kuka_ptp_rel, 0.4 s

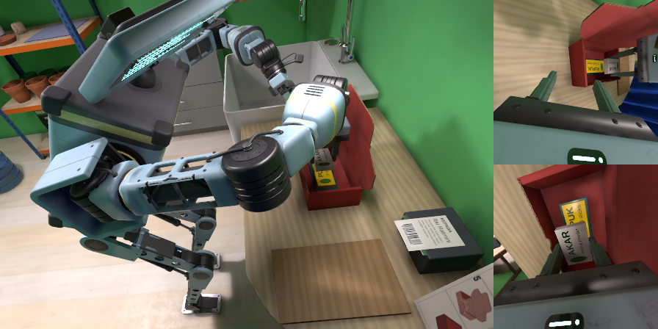R joints 136 17 -103 79 105 -84 -29, 570 -66 902, -1 0 -100, 100 -1 -1, 49. L joints 127 57 -91 121 83 -46 58, 535 134 938, 43 -57 -70, -29 -82 49, 70. Torso joints 330. Base. Camera 415 -632 1460, -7 72 -69, 99 -3 -14

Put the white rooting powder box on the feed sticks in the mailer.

R: PTP_REL {A1 -3.50, A2 -2.33, A3 -2.35, A4 -2.74, A5 -1.92, A6 3.74, A7 -0.59}
R: GRIP(46.5)
L: PTP_REL {A1 0.06, A2 0.06, A3 0.06, A4 -0.03, A5 0.15, A6 -0.03, A7 -0.12}
